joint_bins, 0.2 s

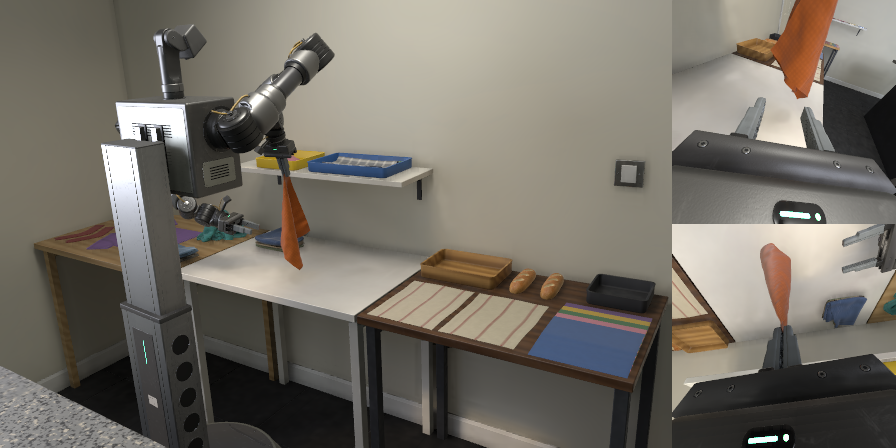R joints 122 4 -115 127 -59 -4 20, 441 -54 1212, 30 5 -95, -17 99 0, 2. L joints 47 49 -111 99 23 19 47, 418 124 982, 30 -93 -21, -95 -31 0, 50. Torso joints 940. Base. Camera -1066 -1552 1645, 73 62 -29, 63 -77 -6

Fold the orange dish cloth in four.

128 133 126 132 136 120 103 0 128 128 128 127 128 129 128 117 129 128 128 128
